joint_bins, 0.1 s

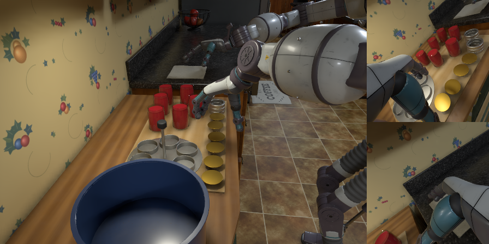R joints 86 56 -82 114 13 -43 138, 784 -125 159, 42 73 -54, 87 -50 1, 119, tips 21 -14 152, 30 130 154, 6 130 154. L joints 90 95 -83 135 58 -45 39, 510 377 139, 3 -3 -100, -97 25 -4, 119, tips 21 14 152, 34 -129 154, 9 -130 154. Torso joints 495. Base. Camera 312 1083 551, 36 -79 -50, -92 -40 -4

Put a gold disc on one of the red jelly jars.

128 128 128 128 128 128 128 255 128 128 128 128 128 128 128 128 128 130 127 127 127 129 127 127 255 128 128 128 128 128 128 128 128 128 128 128 128 128
